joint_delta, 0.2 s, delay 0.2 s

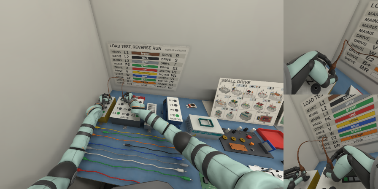R joints 50 6 -36 62 -11 -30 130, 668 65 121, 46 80 -38, 88 -45 11, 3, tips 16 28 90, 15 48 91, 5 39 52. L joints 36 10 -5 69 13 -23 87, 700 161 104, 64 -69 -33, -75 -66 -6, 2, tips 16 -28 90, 17 -48 92, 6 -38 53. Torso joints 268. Base. Head -7 36. Camera 134 -10 603, 74 -10 -66, -12 -99 1

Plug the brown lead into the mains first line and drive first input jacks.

R497495504489486512502497t500508497i501492495m500500500 L503505497494529485509498t501491496i501510494m500500500 B500500500
